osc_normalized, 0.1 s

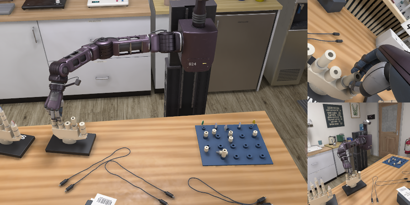R 430 -657 1020, 2 -5 -100, 97 -24 3, 11, tips 12 27 104, 20 51 106, 5 50 105, -8 36 47, -18 35 43. Base. Camera 1408 -351 1877, -77 7 -63, 9 100 0

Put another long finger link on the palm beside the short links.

[0.001, 0.001, 0.017, 0.000, 0.000, 0.000, 0.49, 0.000, -0.032, 0.001, 0.001, 0.032, -0.001, 0.000, 0.034, -0.001, 0.000, 0.000, 0.000, 0.000, 0.000, 0.000, 0.000, 0.000, 0.000]
